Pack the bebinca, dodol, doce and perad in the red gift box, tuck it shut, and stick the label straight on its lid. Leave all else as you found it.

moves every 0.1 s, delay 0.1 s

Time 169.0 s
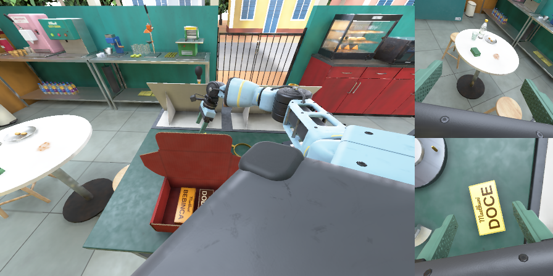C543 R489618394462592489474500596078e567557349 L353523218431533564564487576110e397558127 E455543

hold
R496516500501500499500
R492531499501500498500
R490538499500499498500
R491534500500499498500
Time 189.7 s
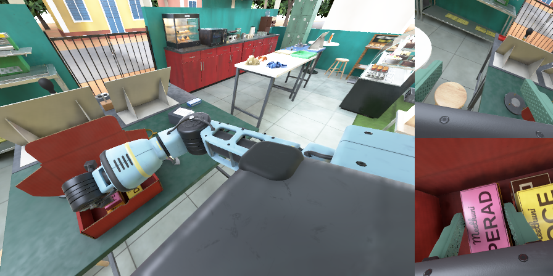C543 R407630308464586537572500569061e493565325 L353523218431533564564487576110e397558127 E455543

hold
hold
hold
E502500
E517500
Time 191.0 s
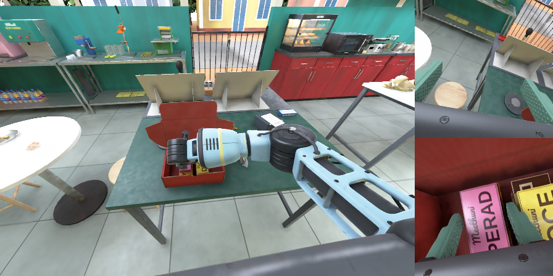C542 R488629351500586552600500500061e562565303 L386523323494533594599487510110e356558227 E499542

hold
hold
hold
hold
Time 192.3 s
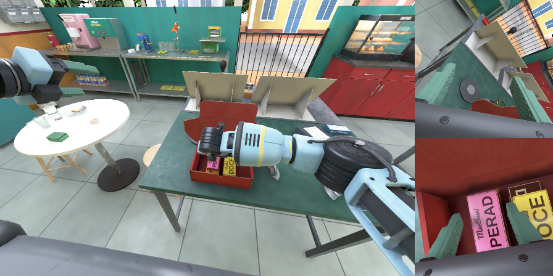C543 R507619352507586551599500485061e574559294 L420537347525539589575434508077e356539244 E508542

R501481493499494496500 L521514507488500491500
R504477484497485490500 L525517511484499490500
R507473478497479486496 L530519512481499490489
R513472470493475485500 L533521512477497491500
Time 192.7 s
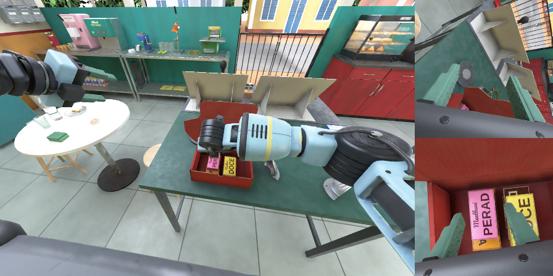C543 R508609346508586551599487505052e577551295 L430544351531554578564427524055e364513249 E508542

R521472461487472485496 L536522514471495493488
R531470465483470487500 L539523515468493495500
R539468477481470490496 L539524514469491497497
R543466492481472492500 L538524513469489500500e550493554
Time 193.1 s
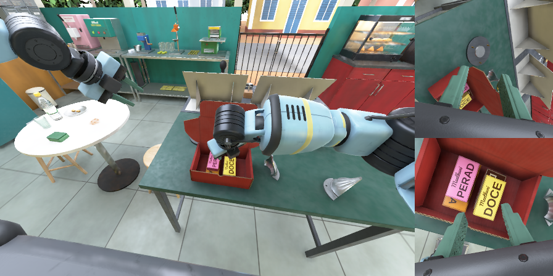C542 R521596332507593535583475550044e591540290 L447554358530581551554442561040e384498269 E508542

R544466505482474495496 L537524513469487502500e550508557
R534473511486481497500 L530521510476489502500e540515546
R520485509492489499500 L518514506486493502500e524513527
R510492506496494499500 L508508503493495501500e513509515
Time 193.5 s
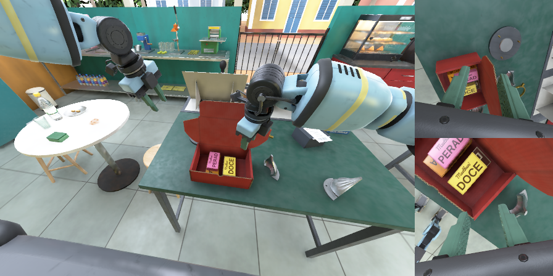C543 R535585335505598517563483576040e599535286 L459563362521595523544470585040e401502288 E508542

R508492505498496499500 L506506503495496500500e510507511
R508493505498496500500 L508507503495496501500e509512513
R509495506497496500500 L509507504494496501500e507518515
R509495506497496500500 L509507504494496501500e505523516
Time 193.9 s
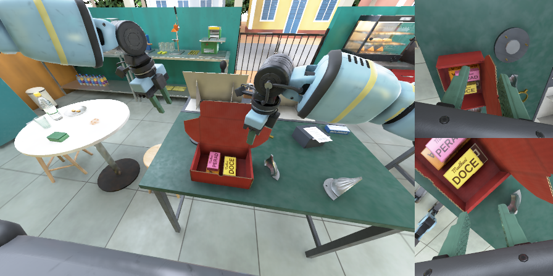C542 R539582337505599514558486580040e600534286 L463566363519597516538478590040e405507294 E508542

R507493506498496499500 L509506504495496501500e504528517
R508494506498496499500 L510507503495497501500e504536520
R508494506498496500500e500501500 L508506503495496501500e505545520
R510494508497495500500e499495499 L505505503496496501500e504548517
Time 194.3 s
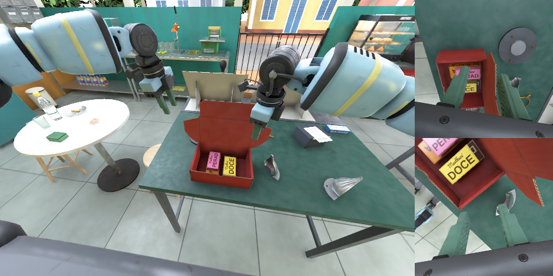C543 R543579340505599511553488584040e600533286 L467568364517598509533486593040e407523302 E508542

R511493510497494500500 L501502503499497500500e502535510
R511494511497493500500 Le500515503
R512492511497493500500 L500499500
R512493511497493499500
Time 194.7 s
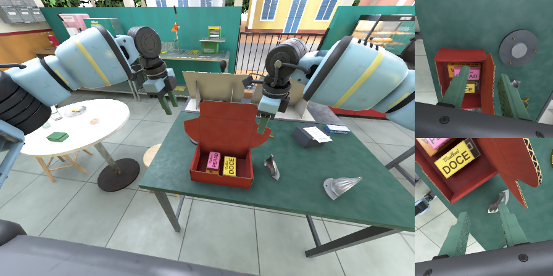C542 R548576345504600506544493589040e599532286 L467570366517598508530487594040e407532305 E508542

R512494511497493499500
R509494509498495500500
hold
hold
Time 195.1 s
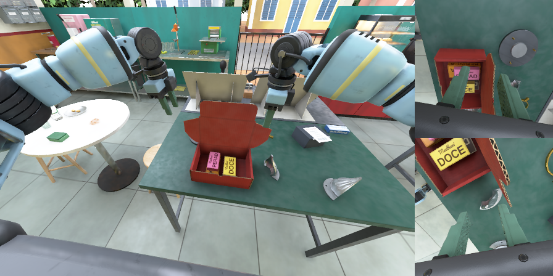C543 R552574349504600503537496593040e597531287 L467570365517598508531487594040e407532305 E508542

hold
hold
L499500500
L497498501
L493494502502499501500
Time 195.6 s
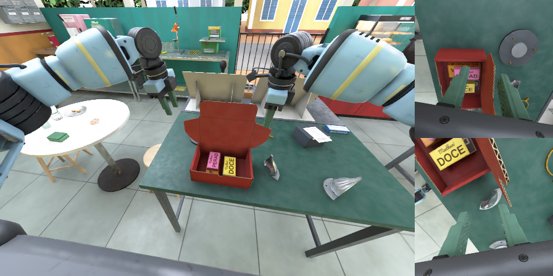C543 R552574349504600503538495593040e597531287 L467570365517598508531487594040e407532305 E508542

L489491503504499502500
L484487504506499503500e490487493
L480484504507498504500e488484491
L476480504508497505500e485481487
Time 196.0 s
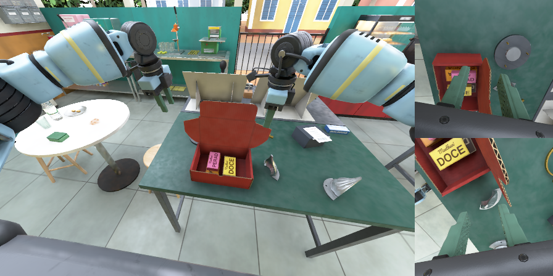C543 R552574349504600503538495593040e597531287 L461565367513598515530482594040e403527302 E508542

L471477504509497505500e483480485
L467475503510497506500e480482483
L464473501511496506500e479482480
L461473499511496506500e477481476
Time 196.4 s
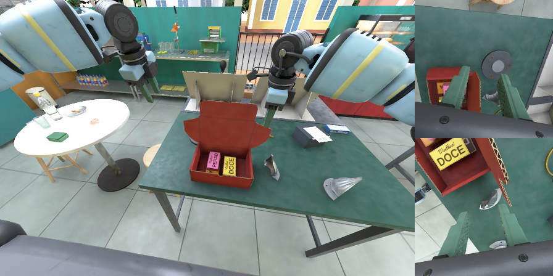C543 R552574349504600503538495593040e597531287 L448555368504595530527470592040e395519294 E508542

L458472498512496505500e475482473
L457475494511495505500e474485470
L457472492512495504500e475484468
L457477489511496504500e474490467
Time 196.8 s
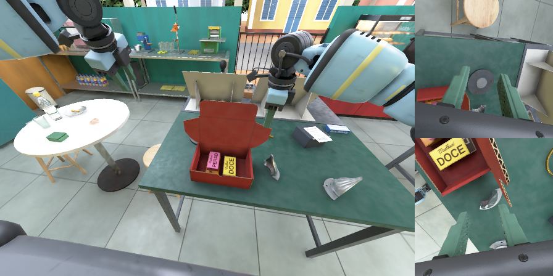C543 R552574348504600504538495593040e597531286 L430542366494589546524456587040e384511281 E508542

L459481487510496503500e475495467
L462484485509496502500e476498467
L465487484509497501500e476503467
L469489484509498500500e478506468
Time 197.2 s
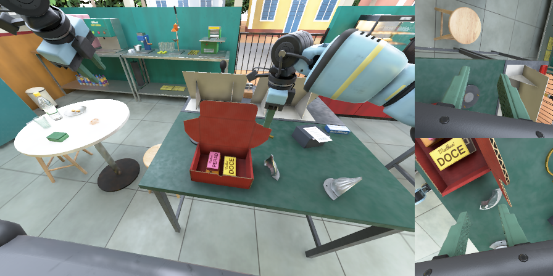C543 R552574349504600503538495593040e597531287 L412534360488580559521444580040e373511266 E508542

L474496483508499499500e480510470
L479498484507499499500e482512473
L485499485507500498500e483515476
L489502486506501498500e485517479
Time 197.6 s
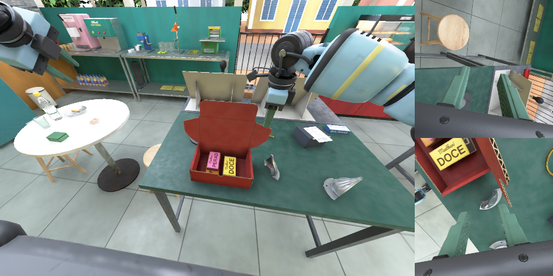C543 R552574348504600503538495593040e597531287 L401532353488572568519434573040e364516254 E508542

L494504488506502497500e488518483
L498504490505503497500e490518486
L501504491505503497500e491518488
L503504492505503497500e493516491
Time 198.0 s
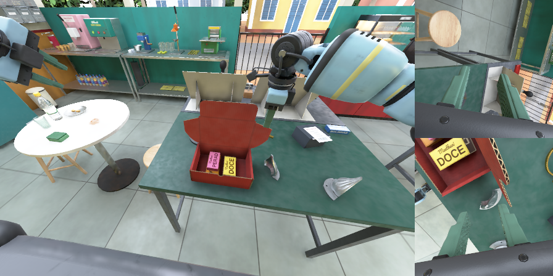C543 R552574348504600503538495593040e597531286 L399533347494566574518427566040e359524247 E508542

L505504494504503498500e494514493
L506503495503503498500e496513496
L505503496502502498500e497511497
L504502497502502499500e498507497
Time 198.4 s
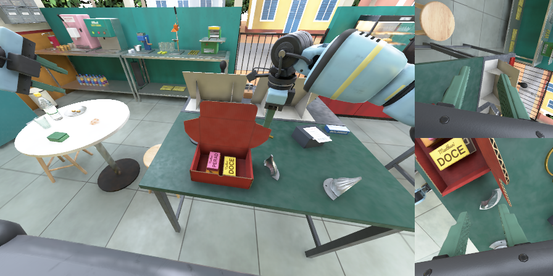C542 R552574348504600503538495593040e597531287 L401535345499562578518423561040e357530245 E508542

L503500499502501499500e499504499
hold
L501501500
hold
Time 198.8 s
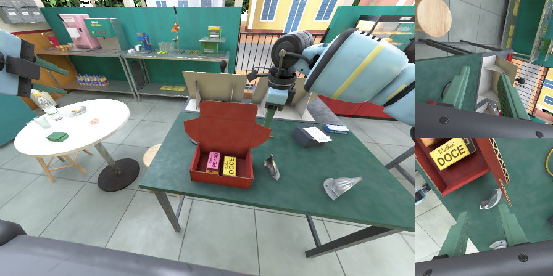C543 R552574348504600503538495593040e597531287 L402536344501561580518422559040e357531245 E508542

hold
hold
R501501503500497500500 L498513503506503498500
R503502506499495500500 L498527507513505496500
R502503507499495499500 L498534510515506495500
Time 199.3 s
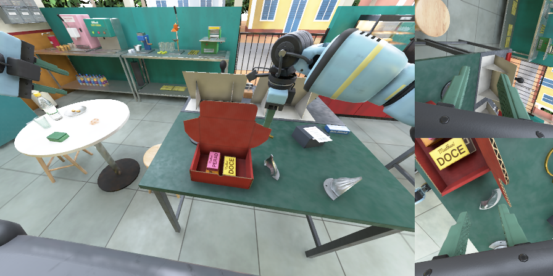C542 R552574349504600503535495594040e596531287 L402540345504556583518418554040e355548246 E508542

R503502508499494499500 L499536510516506495500e512591495
R504502508499494500500 L500538510517506495500e519585485
R505503508498493500500 L506539512513505495500
R505503509498492500500 L517539517505505495500
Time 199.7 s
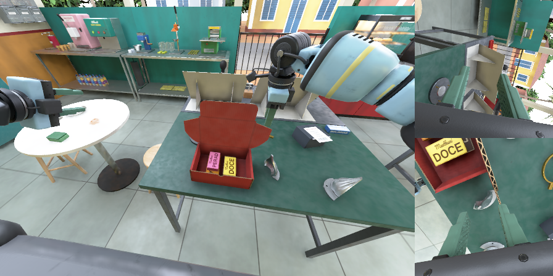C543 R554575353505600502527497596040e594532288 L402556350516534593515406532040e362582242 E508542

R504502509499493500500 L524532518497504497500
R503502507499495500500 L524518514491502499500e498485522
R503502505500496500500 L523508511488500500500
R503502504500497499500 L521506510487500500500
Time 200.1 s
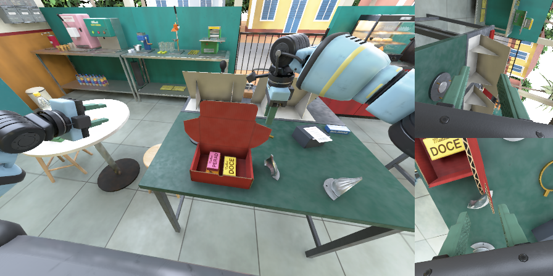C543 R555576356505600500517500598040e591532289 L412567357521539590514408536040e363578250 E508542

R502501504500498499500 L520506509487500500500e505483532
R500500502500498500500 L521507510486500501500
L523506510486500501500
L525505511486500501500
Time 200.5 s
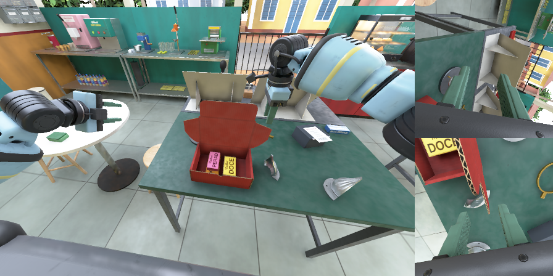C542 R556577357505600500514500599040e590532290 L420570361520554582513416552040e366574261 E508542

L532507513482500501500
L539508515477500501500
L545508514475500501500
L547506510475500501500
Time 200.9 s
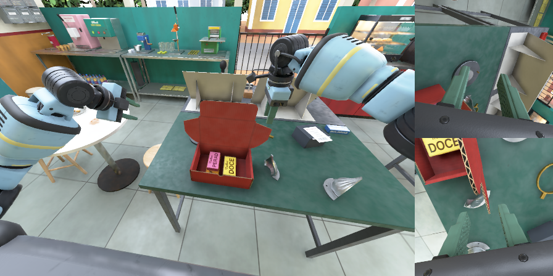C543 R556576357505600500514499599040e590532290 L436573367520578560514437577040e387574289 E508542

L548505505476500502500e551480541
R500500500 L547504501478500502500e543471532
L546504498478500501500e538465526
L546503497478499501500e539463522
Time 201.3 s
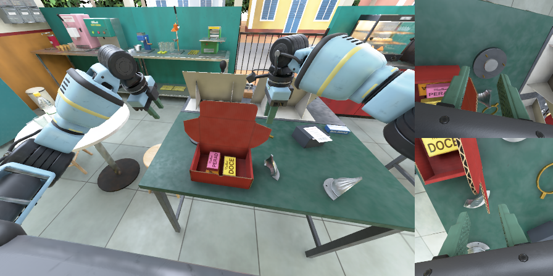C543 R556577357505600500514499599040e590532290 L457576369518594528515469594040e407562305 E508542

L546503497479499501500e543464519
L543501498481500501500e548468515
L527500499488500500500e534482508
L510500500
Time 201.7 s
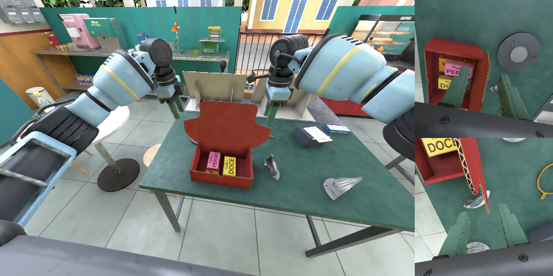C543 R556577357505600500514499599040e590532290 L476577368517599499515499599040e425550311 E508542

hold
hold
L500500500500500500500
hold
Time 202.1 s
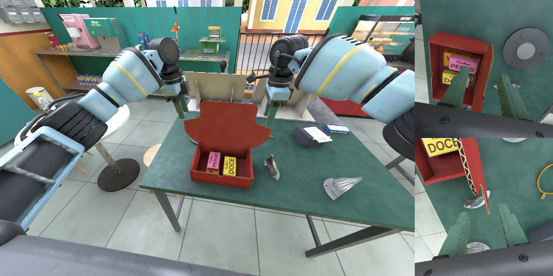C543 R556577357505600500514499599040e590533290 L477577368517598498515500599040e425550311 E508542

R501500500
R501500500
hold
hold
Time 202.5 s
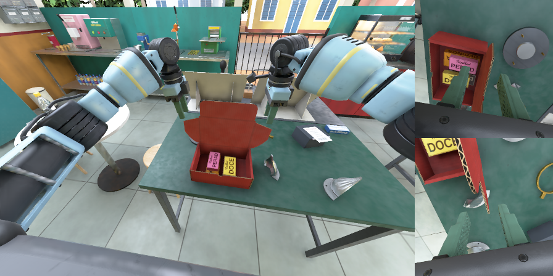C543 R556577357505600500514499599040e590533290 L477577368517598497515500599040e425550311 E508542

R504511502500501500500 L505509504
R507521503 L510518507500501500500
R506525502 L510524506
R502521501 L506522502
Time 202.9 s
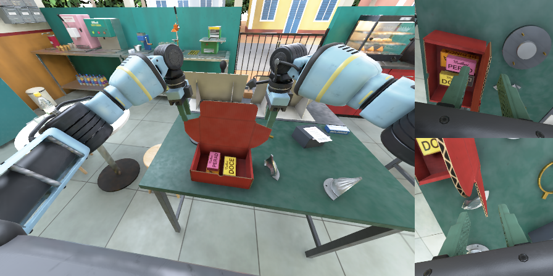C543 R558584358505600500515500599040e591536290 L480583370517599497516500599040e428552311 E508542

R500517500 L503517499
R500511499 L501512499
R501506500 L501506500
hold
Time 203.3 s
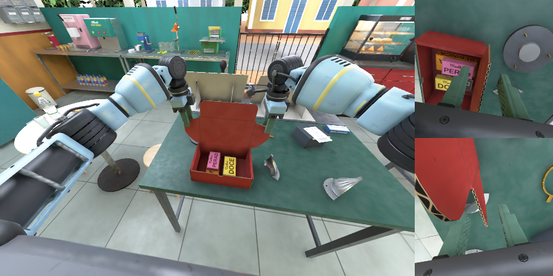C542 R558589358505600500514499599040e592539290 L481589370517599497516500599040e428555311 E508542

hold
R499500500500500500460 L500500500500500500460
hold
R500500500
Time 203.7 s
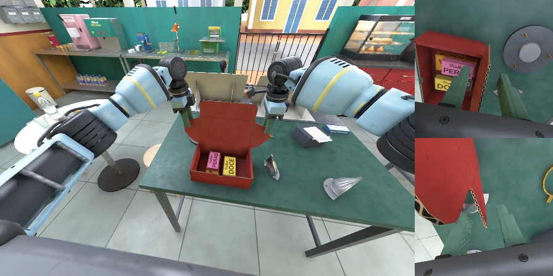C543 R558589358505600500514499599022e592539290 L481589370517599497516500599024e428555311 E508542

hold
hold
hold
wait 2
R500499497500508500500 L499500497500492500500
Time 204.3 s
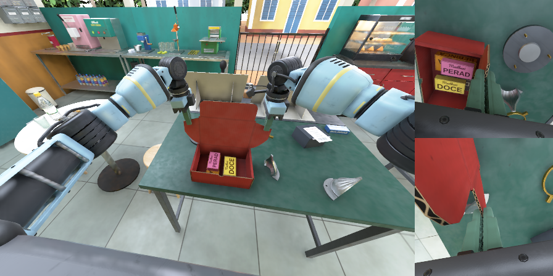C543 R558589358505600500514500599002e592539290 L481589370517599497516500599002e428555311 E508542

R499500494500516500500 L499500494500484500500
R498500493500519500500 L499500492500482500500
R498500493499519500500 L500500492500482500500
R498500494499519500500 L501500493499482500500
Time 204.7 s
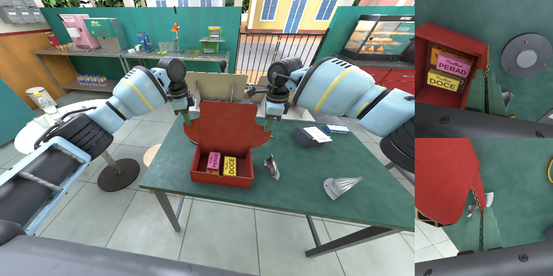C543 R557589356505600499535500594002e594539289 L481589368517598502493499600002e424559310 E508542

R497500494500519500500 L501500493499482500500
R497500494500519500500 L502500493500482500500e492502498
R496500494500519500500 L502500493500482500500
R496500495500519500500 L503500493500481500500
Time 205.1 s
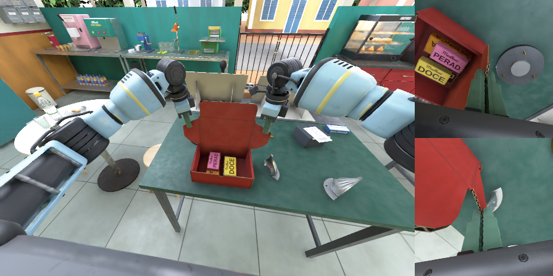C542 R556589353504600497560500580002e595539289 L481589365516598506467500594002e421560309 E508542

R495500495499519500500 L503500493500481500500
R495500496499519500500 L504500494499482500500
R495500496500519500500 L504500494499482500500
R495500496500519500500 L505500494500482500500
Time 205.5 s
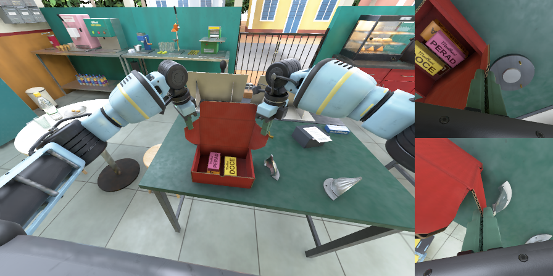C543 R554589351503600496580500560002e596539289 L483589362514599510442500581002e421562309 E508542

R494500496500519500500 L505500494500481500500
R494500496500519500500 L505500494501481499500
R494501496501518500500 L505501494502482499500
R494501495503518500500 L505501493503482499500
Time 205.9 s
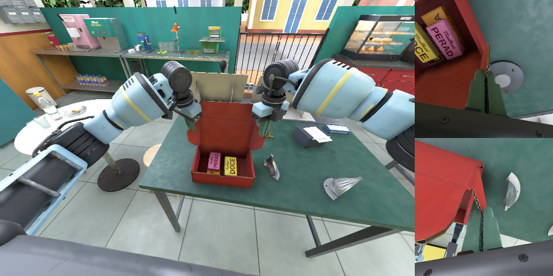C543 R551589349502600496592499539002e596539289 L484589360511598514424499564002e421563309 E508542

R493502494504519500500 L506502492504482498500
R493502493505518500500 L505502491505483498500
R493503492506517500500 L505503490506484497500e494506498
R493504491508517501500 L505505489508484496500
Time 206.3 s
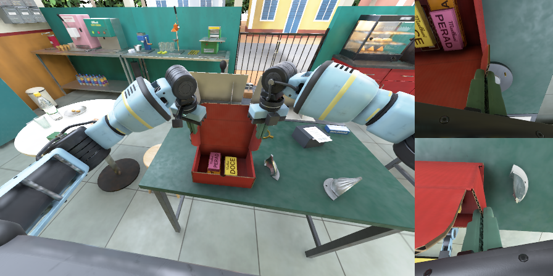C543 R548590347502600502599498513002e599539287 L487590356508597523409498542002e421566308 E508542

R494506490510516501500e514498492 L504506488510485496500
R495507490512513500500 L503508487511487495500
R495509489514511500500 L502510486513489494500
R496512487515509499500 L500512485515492494500
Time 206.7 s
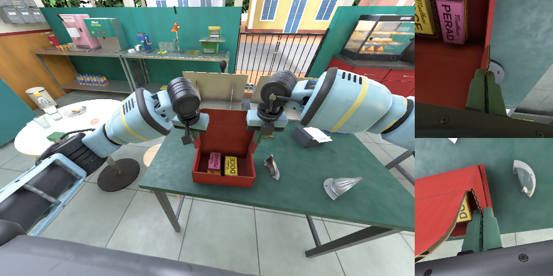C543 R545593342503598518600499491002e604539284 L489592351506592539402498521002e418570306 E508542

R497513486516506499500 L499514485516495495500
R499515486516503498500 L498515486516498496500
R499516487517501497500 L497517486516499496500
R500517488516501496500 L497518487516500496500
